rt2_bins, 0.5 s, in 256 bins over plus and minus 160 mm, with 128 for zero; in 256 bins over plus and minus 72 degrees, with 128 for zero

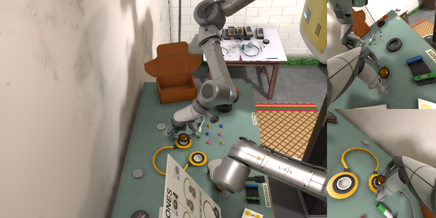R 533 107 30, 0 0 -100, 100 0 0, 21, tips 16 25 122, 17 76 123, 7 48 67, -11 46 60. L 413 308 17, 0 0 -100, -18 98 0, 29, tips 14 -19 122, 17 -82 124, 7 -47 80, -11 -43 71. Camera 528 898 887, 7 -74 -67, -100 -3 -6

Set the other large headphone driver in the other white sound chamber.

0 128 129 122 128 128 125 201 128 120 129 127 135 129 128 128 128 128 128 128 128 127 121 128 128 125 202 129 124 128 129 133 128 128 128 128 128 128 128
